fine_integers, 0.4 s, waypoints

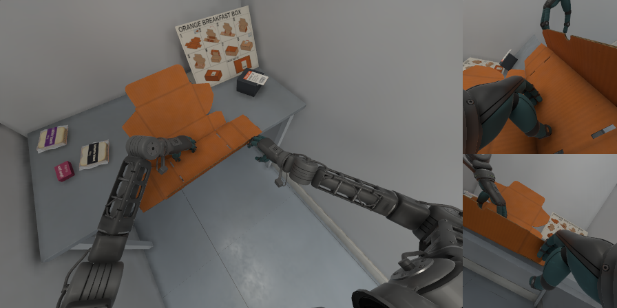R 506 -261 831, 49 21 -85, 84 15 52, 45, tips 15 17 124, 21 77 125, 4 77 126, -12 77 122. L 622 8 818, 17 4 -98, -29 96 -1, 55, tips 15 -12 125, 21 -82 126, 4 -82 125, -13 -82 122. Base. Camera 222 -27 1436, 45 -20 -87, -41 -91 0
50633,-26084,83082,17616,21680,7084,4475,1541,1709,12399,2059,7668,12509,427,7700,12562,-1241,7732,12179,62206,788,81840,-4427,29338,207,5482,1521,-1195,12470,2089,-8170,12552,415,-8183,12493,-1291,-8184,12159,0,0,0

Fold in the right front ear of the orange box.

53415,-25179,83153,18288,22739,5772,4501,1550,1676,12403,2062,7674,12507,427,7720,12567,-1239,7750,12181,61645,1095,80255,-4362,29451,536,5982,1523,-895,12492,2288,-8577,12625,419,-8200,12495,-1244,-8205,12186,8,-2,-1
